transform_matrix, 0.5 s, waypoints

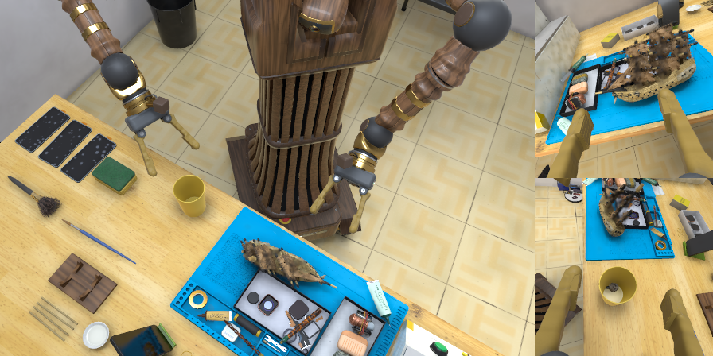R 329 -398 189, 67 33 -67, 44 -90 -1, 95. L 517 -76 125, 67 -60 -44, -69 -72 -8, 80. Camera 884 -325 1036, -47 12 -87, 22 98 2
right matrix: 0.600 0.442 0.666 0.329 0.291 -0.897 0.333 -0.398 0.745 -0.006 -0.667 0.189; gripper: 0.095
left matrix: 0.267 -0.692 0.671 0.517 -0.352 -0.718 -0.600 -0.076 0.897 -0.075 -0.435 0.125; gripper: 0.080

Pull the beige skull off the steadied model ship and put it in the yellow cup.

done
